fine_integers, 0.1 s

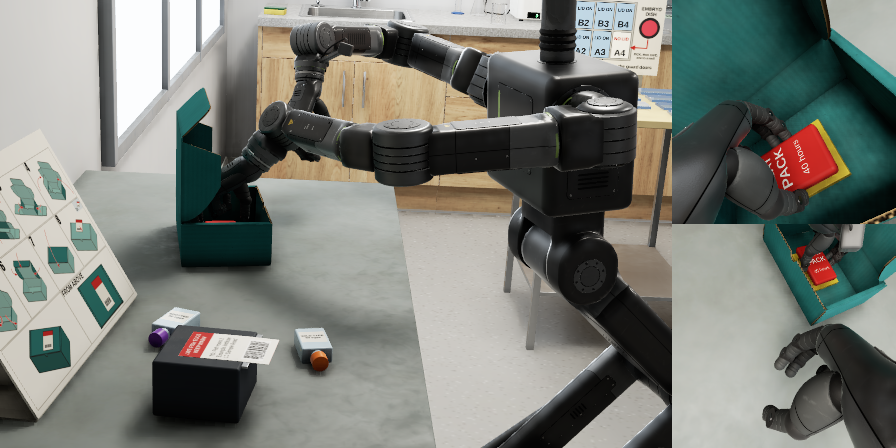R 373 -293 983, -42 4 -91, 77 55 -33, 40, tips 15 19 124, 24 74 125, 7 74 125, -10 40 66, -21 40 59. L 600 -116 884, 2 0 -100, -100 8 -2, 55, tips 15 -11 125, 23 -81 126, 6 -81 125, -10 -42 56, -22 -42 51. Base. Camera 881 1732 1490, -25 -92 -30, -97 25 4
37261,-29292,98293,-13079,-23988,2373,3966,1498,1923,12439,2389,7386,12511,654,7392,12497,-1012,4031,6621,-2107,3951,5913,60019,-11644,88389,-21226,22936,-223,5456,1509,-1120,12457,2346,-8067,12565,580,-8084,12531,-1003,-4229,5599,-2198,-4211,5082,0,0,0

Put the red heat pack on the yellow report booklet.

37247,-29286,98294,-13084,-23989,2376,3965,1485,1937,12393,2390,7335,12508,652,7403,12501,-1022,4010,6655,-2157,3948,5839,60046,-11558,87857,-21238,22928,-223,3959,1636,-3459,12142,2267,-6845,12423,552,-6965,12311,-1047,-4177,5661,-2164,-4212,5070,17,-4,4
